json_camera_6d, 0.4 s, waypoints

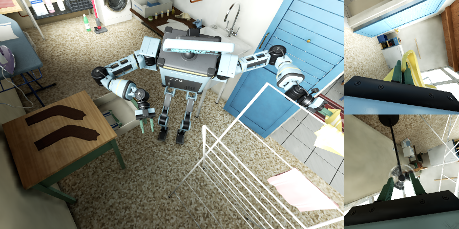R -137 90 957, 18 97 -15, 96 -14 22, 43. L 818 11 863, 75 61 -26, -20 -15 -97, 3. Base. Camera 1806, 10 -58 -81
{"right": {"position": [-0.137, 0.090, 0.957], "rotation": [-0.193, 0.180, 0.965, 0.965, -0.144, 0.220], "gripper": 0.043}, "left": {"position": [0.818, 0.011, 0.863], "rotation": [0.627, -0.779, -0.010, -0.205, -0.153, -0.967], "gripper": 0.003}, "base": [0.000, 0.000, 0.000]}

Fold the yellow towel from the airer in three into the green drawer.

{"right": {"position": [-0.137, 0.090, 0.957], "rotation": [-0.193, 0.180, 0.965, 0.965, -0.144, 0.220], "gripper": 0.043}, "left": {"position": [0.832, -0.020, 0.882], "rotation": [0.711, -0.677, 0.190, 0.085, -0.186, -0.979], "gripper": 0.000}, "base": [0.000, 0.000, 0.000]}
